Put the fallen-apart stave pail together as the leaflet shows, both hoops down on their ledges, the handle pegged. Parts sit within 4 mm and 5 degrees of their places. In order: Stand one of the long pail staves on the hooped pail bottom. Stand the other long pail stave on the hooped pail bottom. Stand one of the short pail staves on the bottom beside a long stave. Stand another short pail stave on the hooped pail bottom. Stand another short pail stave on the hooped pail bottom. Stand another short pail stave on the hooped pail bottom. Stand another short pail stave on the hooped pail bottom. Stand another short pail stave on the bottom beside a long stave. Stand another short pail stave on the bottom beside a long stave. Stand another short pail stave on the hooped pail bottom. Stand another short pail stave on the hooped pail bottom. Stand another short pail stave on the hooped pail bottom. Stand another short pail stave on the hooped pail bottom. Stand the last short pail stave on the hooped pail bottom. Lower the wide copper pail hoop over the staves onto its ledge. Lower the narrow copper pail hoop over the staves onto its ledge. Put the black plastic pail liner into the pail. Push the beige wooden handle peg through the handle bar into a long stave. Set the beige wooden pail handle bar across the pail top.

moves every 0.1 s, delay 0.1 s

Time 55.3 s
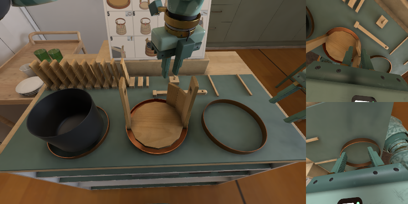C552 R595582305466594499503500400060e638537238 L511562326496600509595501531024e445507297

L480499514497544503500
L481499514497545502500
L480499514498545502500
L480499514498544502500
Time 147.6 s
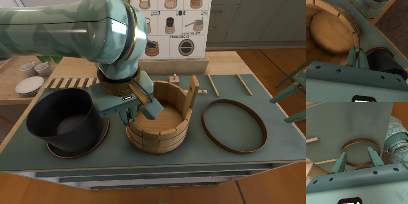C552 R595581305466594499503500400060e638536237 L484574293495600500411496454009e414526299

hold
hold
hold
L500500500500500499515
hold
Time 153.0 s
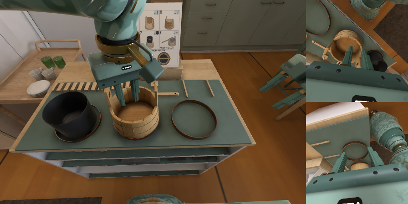C552 R594582318466594499503500400060e635545251 L484565302496600499411496454024e414509296

R491510508500500500532 L504490497500500500540
R486517513500497499500 L513500491500500500540
R482522517501494499500 L522516485500502500540
R479525520502490498500 L529530482502509498511
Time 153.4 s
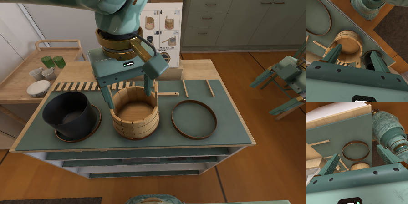C552 R591587321467594498505500400110e634549256 L487563300496600499411496454098e417507297

R479525520502487497500 L533539481505518495500
R478526520502483497500 L537545484508527493500
R477527520502480497500 L539547491510532492500
R478527520502479497500 L539548501512534492500
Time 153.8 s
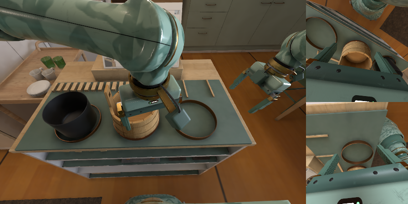C552 R582598330470595494524501403110e627559268 L500579293501600506403503476109e428518303

R478527521502479497500 L538548511513535493500
R478526520501480497500 L537547520515535495500
R479525519501481497500 L535545526516533496500
R482522517501482498500e470517521 L531544527517531497500
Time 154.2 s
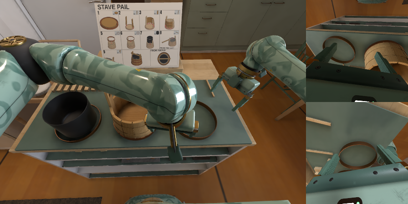C552 R574608337476596488549502413110e615567280 L514596296514598517403511520109e438543307

R485519514501485498500 L525542524516529498500
R488515511500488499500 L516534516513523499500
R491511508500491499500 L507525507510515500500
R495505504 L502513502506507499500
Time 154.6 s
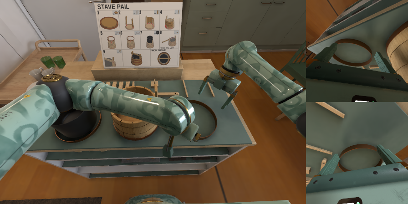C552 R566617344482597483568500427110e604572288 L527614306527592528421504561109e441561303

R499501501
R500499500501500500500
hold
hold
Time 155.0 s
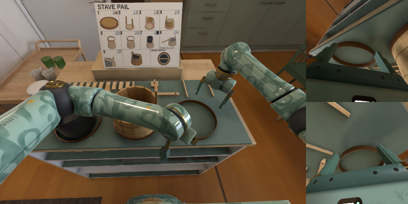C552 R565619346483597482572500431110e602573289 L528619307530590532427500569109e440564303

hold
L500500500
L500500501
hold
hold
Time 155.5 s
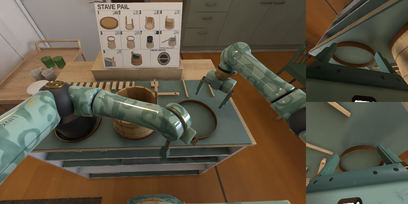C552 R565619346483597483572500431110e602573289 L528619307530590532427500569109e440564303

hold
R497508499 L501508501
R494517498 L502515504501501501500
R494519497 L503518505
R495515496 L504515504500500500500
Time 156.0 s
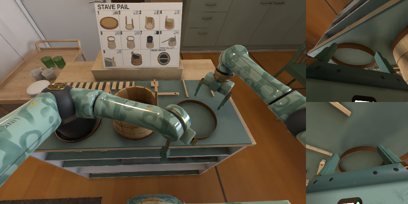C552 R563623346483597482572500431110e601575289 L528623308530590532428500569109e441566302

R496509495 L504509503
R496504495 L504504504
R495501495 L505501504
R494501494 L505500505
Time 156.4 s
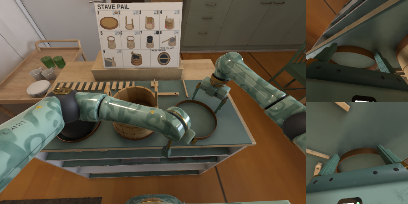C552 R562627344483597483572500431110e600577287 L530627310530590532428500569110e442569301

R493501494499500501500 L505500506
hold
hold
R493498495 L505497506
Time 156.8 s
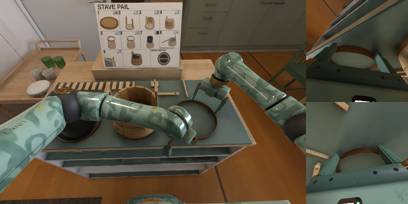C552 R562627344485598484572500431110e600578287 L530627310529591531428500569110e443568301

R493494495 L505493506
R493487495 L504485506e500497501
R492481494 L504478505
R492472494 L503469505503500498500
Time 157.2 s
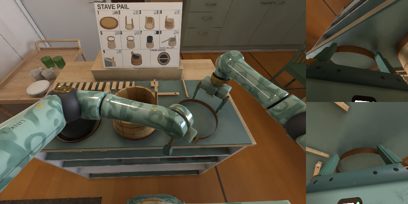C552 R562625344485598484572499431110e601576287 L530626310529591530428500569110e443567301

R492465494497500504500e505484506 L504461506503500497500
R491458493e506479507 L503455505503500497500
R489455492497500504500e507475507 L501452503503500497500
R488453490497500504500e507472507 L500450501504500497500
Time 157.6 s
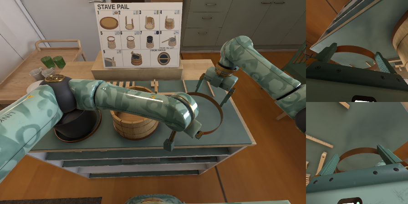C552 R562610343485597483572499431110e604569289 L530611310529590531428500569110e442559304

R487453489e506471506 L499450500
R486452488497500504500e506466506 L498450500503500497500
R484453488496500504500e505462506 L496451500503500496500
R480454488496500505500e502460506 L492452500
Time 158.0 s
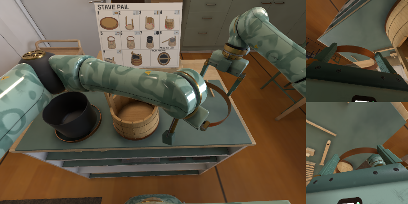C552 R560591341484597483573499431110e607556292 L528591307530589533427499569110e441545307

R474457489e497461507 L486455501503500497500
R465466492e489468510 L477465504503500497500
R456477494497500504500e481480514 L468476506503500496500
R449485497496500505500e474490517 L461485509
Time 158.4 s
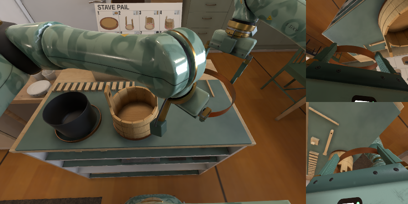C552 R552574339483597481572499431110e605540296 L520574306532588535427499569110e433532307

R445490499e469496518 L457490510503500497500
R444492500e466498517 L457492511503500497500
R445493500498500504500e464498516 L457493511503500497500
R444494500497500505500e461499515 L457495511503500497500
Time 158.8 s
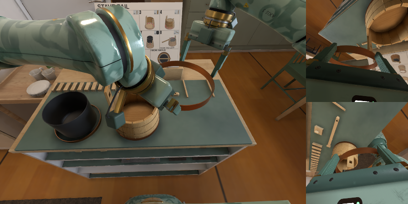C552 R534569341482596480572499431110e593535303 L502569307534587536428500569110e413532302

R444496499e460500513 L456497510503500497500
R443497498e458500511 L456498509
R444498497498499505500 L456499508503500497500
R445498496 L458499506
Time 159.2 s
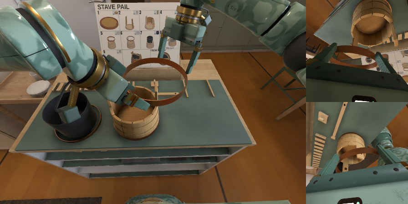C552 R514568344481596478572499431110e577534308 L482568310535586537428500569110e392536291

R451500495498499505500 L463500506503499497500
R466507494 L478508504
R481514493497500504500 L494515504502500498500
R491511494 L503512504502500498500
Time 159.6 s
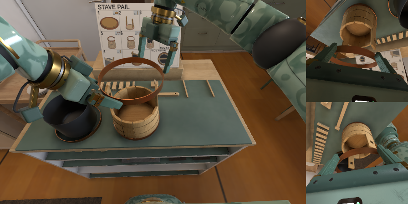C552 R498569345480595477572499431110e563534310 L467569311537584539428500569110e378541277

R492504494498500504500
hold
hold
hold
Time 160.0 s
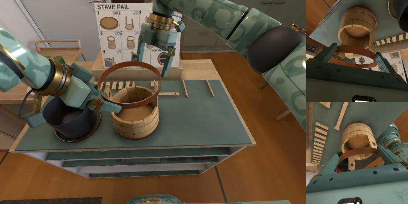C552 R497573345479595477572499431110e562536310 L466572311537584539428499569110e376543275

R493502493 L505502503502500498500
R492506492 L504506502
R492513491 L503513502
R492519492499500503500 L503519503
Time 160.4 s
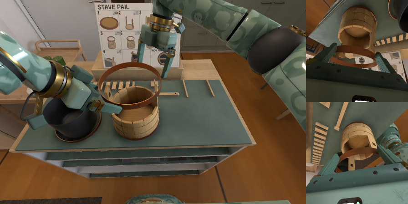C552 R497574344479595477572499431110e562537310 L466574311537584540428499569110e376544275

R492527493 L504528504
R492533493e500528499 L504534504
R492535493 L504534504
R492530493 L504529503
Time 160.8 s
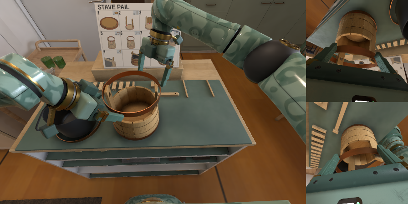C552 R497585344479595477572500431110e563544310 L466585311537584540428499569110e376551273

R492517493 L504517503
R492506493 L504506503
hold
hold
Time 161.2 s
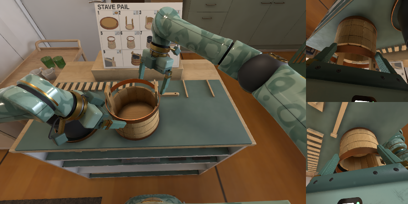C552 R497593344478595477572500431110e563550310 L465593311537584540428499569110e375556271

R492502493 L504502504
R492505493 L504505504501500497500
R492509493 L504509504
R492512493 L504512504
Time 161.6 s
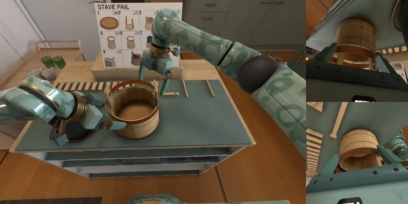C552 R497594344478595477572500431110e563551309 L465594311537584540428499569110e375557270

R492514493 L504514504
R492515493 L505514504
R492515493 L505515504
R492516493 L504516504
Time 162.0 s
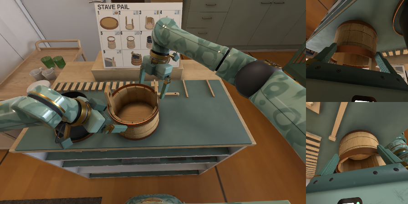C552 R497601344479595477572499431110e563554309 L465601311538584540428500569110e375560268

R492518493 L504517504
R492519493 L504518504
R492519493 L505518504
R492518493 L505517504
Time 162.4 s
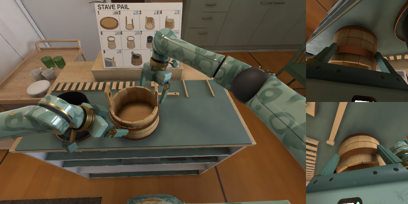C552 R497607344479595477572499430110e562559308 L465607311538584540428500569110e375564267

R492514493 L505513504
R492509493 L505508504
R492505493 L504504504
R492503493 L505502504
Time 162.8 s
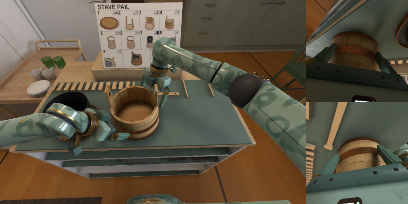C552 R497615344479595477572499430110e562562307 L465615311538584540428500569110e376567265

hold
hold
R494502496 L502500501
R497500499 L499499498
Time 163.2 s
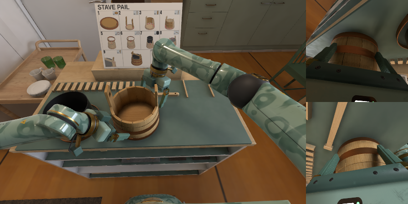C552 R497615344478595477572499431110e561562307 L465615311538583540428500569110e376568265

R502497503 L496495495
R506492506 L493490492
R506485506 L493479492
R504481504 L494471494499499499500
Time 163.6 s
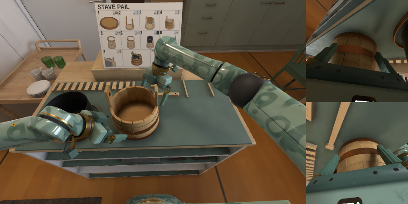C552 R498613346476594476572500431110e562561307 L463612309539582541428500569109e374566262

R503479503 L494466496491492498500
R502478502 L491463496483483496500
R501474501 L486460500478473495500
R501470500 L480458506477467495500
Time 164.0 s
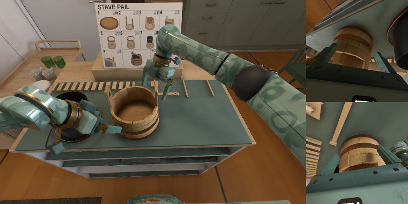C552 R499604347476594476572501431110e563557308 L460598307537587534417514555109e371557264

R500468500 L475457509477464496500
R500468500 L472460508478463497500
R500468499 L468471504480465499500
R500468499 L466485499483467500500
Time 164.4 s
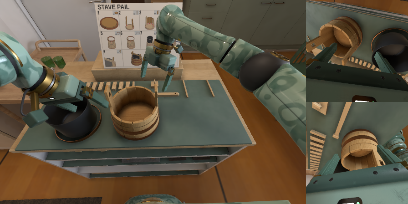C552 R499593347476594476572501431110e564549310 L450583310529593523404528507109e371545266

R500468499 L467502497485467500500
R500468499 L472515498487468500500
R500469500 L483520499490474500500
R500471500 L493518499494481500500
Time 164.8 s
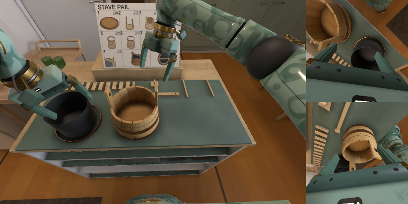C552 R499577347476594476572501431110e564541310 L437583310521597513416524452109e368541261

R500481500e496491500 L498510499497490500500
R500492499
hold
hold
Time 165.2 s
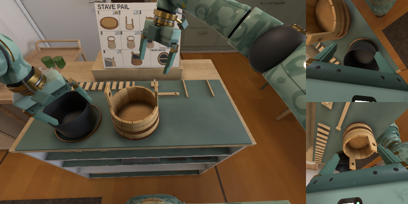C552 R499571347476594476572501431110e562536310 L436586309519597511423522441109e367542260

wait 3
L501500499
hold
hold
L500499500
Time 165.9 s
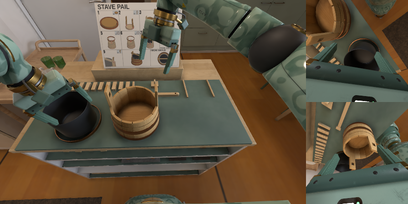C552 R499571347476594476572501431110e562536310 L436587309519597511422522441109e367542260

hold
B501503500
B506511500
B511521499
B516530499
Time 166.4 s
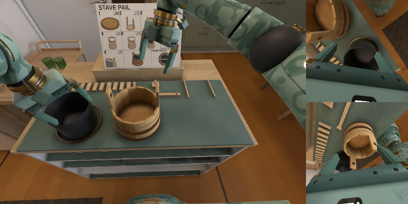C552 R499571347476594476572501431110e562536310 L435586310519598512422522441109e368542260

B518534499
B518534499
B515529499
B511520499
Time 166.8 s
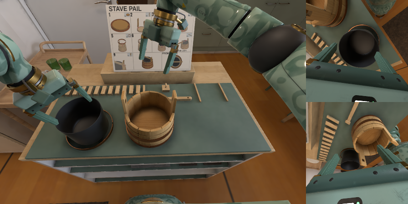C552 R499571347476594476572501431110e564536309 L436586309519597511422522441109e369542259

hold
hold
hold
hold
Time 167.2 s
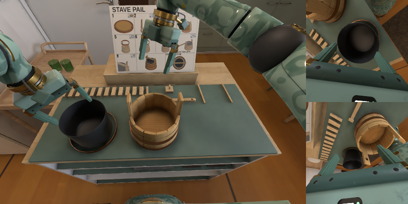C552 R499571347476594476572501431110e562536310 L436586309519597511422522441109e367542260

hold
hold
hold
hold
